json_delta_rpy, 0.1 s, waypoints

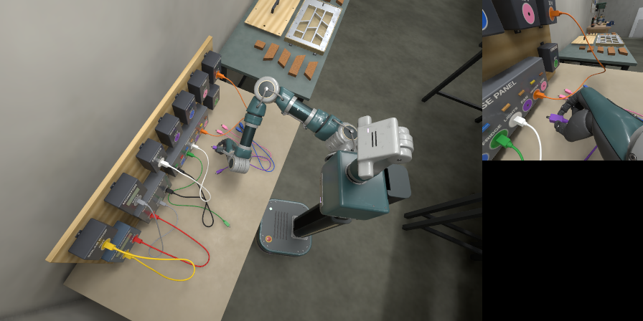R 544 -198 125, 62 -13 -77, -22 -98 0, 1, tips 16 36 124, 18 59 125, 7 46 62, -10 44 56, -22 42 51. Base. Camera 460 327 1211, -3 -40 -91, -99 -12 9

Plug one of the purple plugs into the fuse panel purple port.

{"arm": {"position": {"x": 60.0, "y": -38.0, "z": -35.0}, "rotation": {"roll": 0.1, "pitch": 0.2, "yaw": -4.2}, "grip": 0.00, "thumb": {"thumb_x": 4.9, "thumb_y": 31.5, "thumb_z": -15.7}, "index": {"index_x": 3.9, "index_y": -31.3, "index_z": -16.9}, "middle": {"middle_x": 0.0, "middle_y": 0.1, "middle_z": 0.0}, "ring": {"ring_x": -0.3, "ring_y": 0.3, "ring_z": -0.6}, "little": {"little_x": -0.3, "little_y": 0.0, "little_z": -0.2}}, "base": {"forward": 0.1, "left": -0.4, "turn_left": 0.0}}
